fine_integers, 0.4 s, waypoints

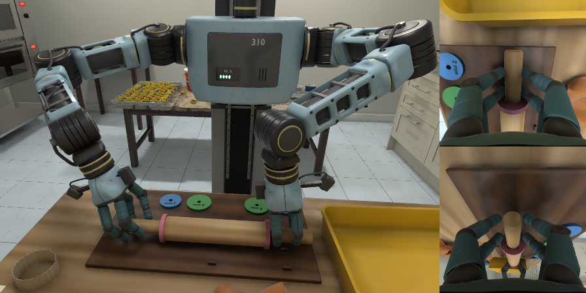R 481 -213 42, 5 41 -91, -100 2 -5, 34, tips 18 -26 131, 19 24 130, -19 25 131, -19 -25 131. L 484 91 43, 0 15 -99, 100 -1 0, 20, tips 19 19 130, 19 -17 131, -19 -18 131, -19 19 130. Base. Camera 943 -13 457, -89 -6 -44, -7 100 1
48083,-21285,4183,-19543,19777,3717,3364,1815,-2570,13105,1857,2414,13043,-1857,2472,13063,-1857,-2493,13078,48414,9113,4293,-21505,-21376,-1635,2021,1852,1894,13034,1857,-1748,13071,-1857,-1752,13062,-1857,1857,13032,0,0,0

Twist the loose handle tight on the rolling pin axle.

47978,-20940,4177,-19492,19651,-528,3414,1817,-2612,13070,1857,2505,13009,-1857,2523,13054,-1857,-2521,13071,48370,9121,4151,-21531,-21421,-1530,527,1852,-888,11653,1857,2441,10177,-1957,2542,9965,-1857,-2536,9819,-14,-26,-1
